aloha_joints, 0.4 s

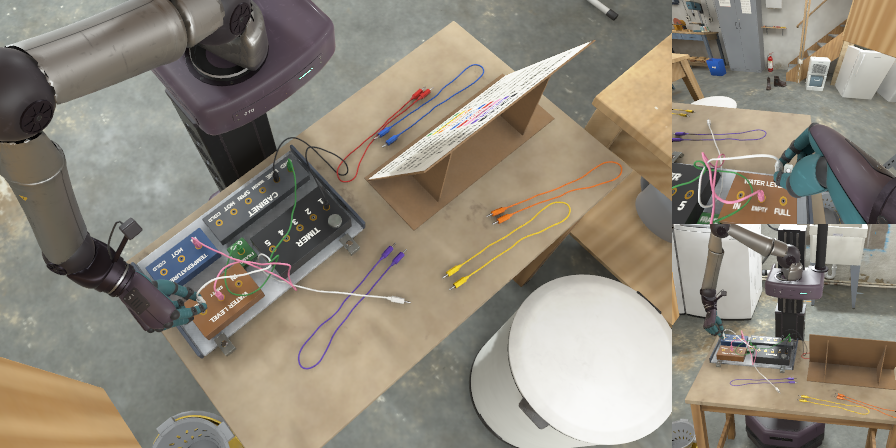R joints 71 63 -7 102 -108 -58 64, 293 -292 131, 12 54 -83, 98 -19 2, 1, tips 13 35 125, 16 57 126, 7 45 64, -10 42 57, -22 41 52. Torso joints 867. Base. Camera 696 -234 1149, -33 21 -92, 63 77 -5
[1.238, 1.095, -0.117, 1.784, -1.878, -1.018, 1.108, 0.01, 0.013, 0.035, 0.125, 0.016, 0.057, 0.126, 0.007, 0.045, 0.064, -0.010, 0.042, 0.057, -0.022, 0.041, 0.052, 0.867, 0.000, 0.000, 0.000]

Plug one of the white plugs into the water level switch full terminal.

[1.301, 1.245, -0.110, 1.680, -1.857, -1.013, 1.086, 0.00, 0.015, 0.047, 0.122, 0.018, 0.046, 0.123, 0.007, 0.045, 0.064, -0.011, 0.043, 0.056, -0.021, 0.041, 0.052, 0.866, 0.000, 0.000, 0.000]
